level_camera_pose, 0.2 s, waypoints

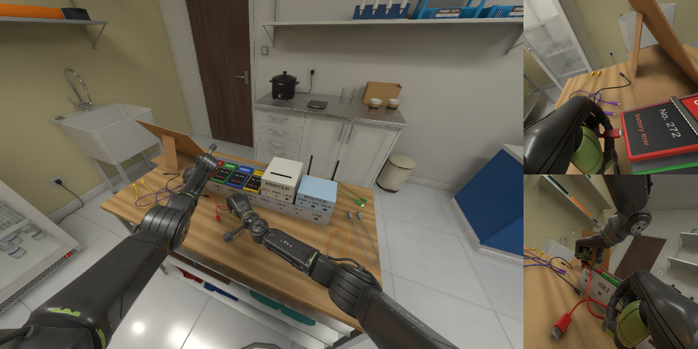R -140 573 498, -47 70 54, -30 -70 64, 0, tips 19 40 105, 20 49 106, 7 45 62, -10 43 56, -22 42 51. L -301 551 625, 0 94 33, 99 6 -15, 0, tips 14 -35 106, 19 -56 108, 7 -45 63, -10 -43 56, -22 -42 51. Base. Head 4 39. Camera 628, 0 63 78, 100 0 0
R465643375453570554470430564000t500500500i500500500m500500500r500500500l500500500 L425638406500594533599506485000t500500500i500500500m500500500r500500500l500500500 B500500500 E500500

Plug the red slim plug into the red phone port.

R465643375452570554470430564000t501517488i504483487m500500501 L427638409501593537599503490000t506480487i504520485
